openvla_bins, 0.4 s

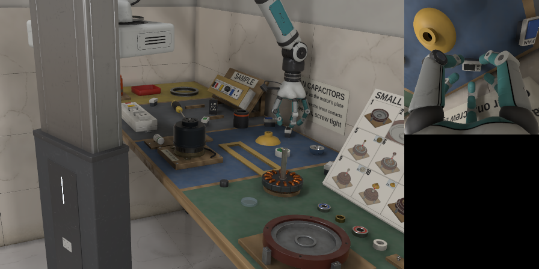R 315 -50 1666, -2 95 32, 91 -12 40, 57, tips 0 -36 146, 35 -11 146, 21 29 146, -21 29 147, -34 -11 147. Base. Camera 544, 2 -95 -32

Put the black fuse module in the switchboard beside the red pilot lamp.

128 132 129 128 128 128 91 128 128 128 128 128 128 128 128 128 128 128 128 128 128 128 128 128 128
